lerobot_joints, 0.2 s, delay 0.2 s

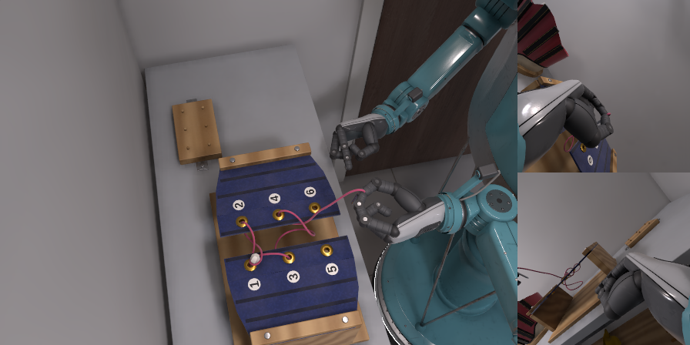R joints -23 27 -18 99 7 28 96, 351 -157 813, 45 89 0, 89 -45 1, 0, tips 21 44 80, 18 47 124, 6 44 74. L joints 41 23 -96 116 113 87 7, 413 -13 982, 68 -72 17, -73 -69 0, 0, tips 18 -39 107, 19 -50 108, 7 -45 63. Torso joints 303. Base. Camera 636 326 1674, -11 -51 -85, -97 25 -3
{"right_j1.pos": -22.8, "right_j2.pos": 26.6, "right_j3.pos": -18.1, "right_j4.pos": 99.2, "right_j5.pos": 7.2, "right_j6.pos": 28.1, "right_j7.pos": 95.6, "right_grip.pos": 0, "right_thumb_x.pos": 21.3, "right_thumb_y.pos": 44.1, "right_thumb_z.pos": 80.2, "right_index_x.pos": 17.5, "right_index_y.pos": 46.8, "right_index_z.pos": 124.2, "right_middle_x.pos": 6.2, "right_middle_y.pos": 43.6, "right_middle_z.pos": 74.2, "left_j1.pos": 40.5, "left_j2.pos": 22.9, "left_j3.pos": -95.7, "left_j4.pos": 116.0, "left_j5.pos": 112.8, "left_j6.pos": 86.8, "left_j7.pos": 6.5, "left_grip.pos": 0, "left_thumb_x.pos": 17.9, "left_thumb_y.pos": -38.9, "left_thumb_z.pos": 106.6, "left_index_x.pos": 19.3, "left_index_y.pos": -50.2, "left_index_z.pos": 107.7, "left_middle_x.pos": 6.6, "left_middle_y.pos": -44.9, "left_middle_z.pos": 62.8, "t1.pos": 303.3, "forward.pos": 0.0, "left.pos": 0.0, "turn_left.pos": 0.0}

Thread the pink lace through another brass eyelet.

{"right_j1.pos": -22.7, "right_j2.pos": 26.7, "right_j3.pos": -18.1, "right_j4.pos": 99.2, "right_j5.pos": 7.2, "right_j6.pos": 28.1, "right_j7.pos": 95.7, "right_grip.pos": 0, "right_thumb_x.pos": 20.9, "right_thumb_y.pos": 44.4, "right_thumb_z.pos": 80.3, "right_index_x.pos": 17.6, "right_index_y.pos": 47.7, "right_index_z.pos": 124.6, "right_middle_x.pos": 6.6, "right_middle_y.pos": 43.5, "right_middle_z.pos": 74.5, "left_j1.pos": 41.3, "left_j2.pos": 22.1, "left_j3.pos": -94.8, "left_j4.pos": 116.0, "left_j5.pos": 113.8, "left_j6.pos": 86.3, "left_j7.pos": 5.8, "left_grip.pos": 0, "left_thumb_x.pos": 19.7, "left_thumb_y.pos": -55.4, "left_thumb_z.pos": 95.6, "left_index_x.pos": 23.1, "left_index_y.pos": -35.0, "left_index_z.pos": 95.6, "left_middle_x.pos": 6.6, "left_middle_y.pos": -44.6, "left_middle_z.pos": 63.0, "t1.pos": 303.3, "forward.pos": 0.0, "left.pos": 0.0, "turn_left.pos": 0.0}
